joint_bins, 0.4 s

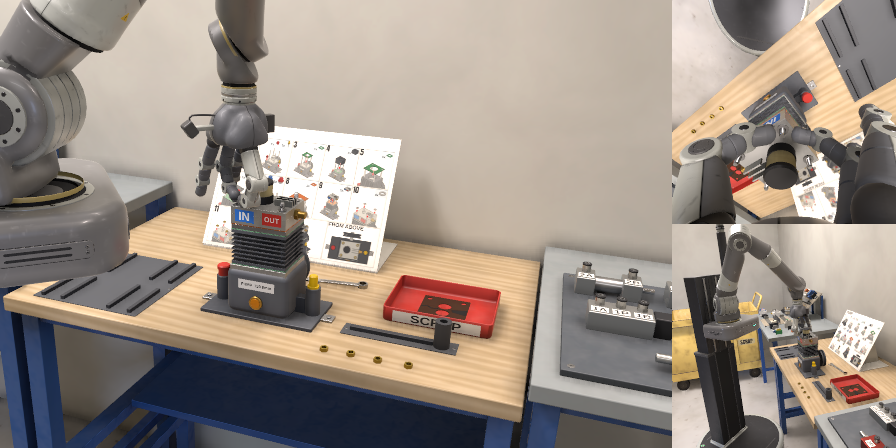R joints 27 35 70 130 -61 55 -38, 396 217 994, 0 0 -100, -13 99 0, 18, tips 0 -22 158, 30 104 172, 0 19 160, -30 104 172. Torso joints 821. Base. Camera 46 -879 1354, 42 85 -33, 90 -43 4

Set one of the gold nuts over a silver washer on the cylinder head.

130 127 130 128 130 129 126 34 128 128 128 128 138 120 128 128 128 128 137 120 128 128 128 128
